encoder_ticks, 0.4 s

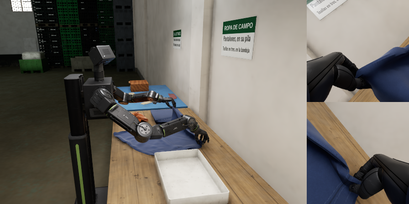R joints 49 27 -40 67 42 -56 5, 684 -215 826, 7 2 -100, 96 26 8, 1, tips 13 22 104, 17 36 103, 3 37 104, -10 38 102, -23 71 92. L joints 33 48 -38 113 19 -41 41, 603 183 943, 55 -17 -82, -78 24 -57, 0, tips 14 -30 105, 18 -42 105, 4 -42 106, -10 -39 102, -23 -40 91. Torso joints 686. Base. Camera 193 -1433 1470, 14 95 -28, 99 -15 -1
2606,2361,1599,2808,2529,1410,2108,1,13,22,104,17,36,103,3,37,104,-10,38,102,-23,71,92,2422,2598,1611,3329,2264,1577,2510,0,14,-30,105,18,-42,105,4,-42,106,-10,-39,102,-23,-40,91,686,0,0,2048

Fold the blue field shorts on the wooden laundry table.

2568,2404,1615,2896,2545,1418,2108,0,16,52,92,15,23,95,4,29,100,-10,39,102,-23,71,92,2415,2624,1624,3435,2276,1451,2543,0,17,-65,86,15,-21,95,4,-32,100,-10,-38,102,-23,-40,91,686,0,0,2048
